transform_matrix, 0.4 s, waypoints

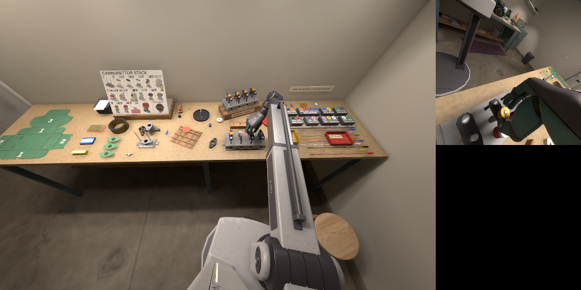R 656 193 976, -1 1 -100, -76 66 1, 27, tips 15 26 122, 23 69 123, 6 69 123, -9 31 78, -18 32 70. Base. Camera 23 197 1678, 54 19 -82, 34 -94 0
matrix: -0.656 -0.755 -0.007 0.656 -0.755 0.655 0.011 0.193 -0.004 0.012 -1.000 0.976; gripper: 0.027; thumb: 0.015 0.026 0.122; index: 0.023 0.069 0.123; middle: 0.006 0.069 0.123; ring: -0.009 0.031 0.078; little: -0.018 0.032 0.070
base: 0.000 0.000 0.000

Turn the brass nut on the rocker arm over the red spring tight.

matrix: -0.654 -0.757 -0.011 0.656 -0.757 0.654 0.007 0.193 0.002 0.013 -1.000 0.976; gripper: 0.020; thumb: 0.015 0.031 0.122; index: 0.023 0.066 0.123; middle: 0.006 0.064 0.123; ring: -0.009 0.031 0.077
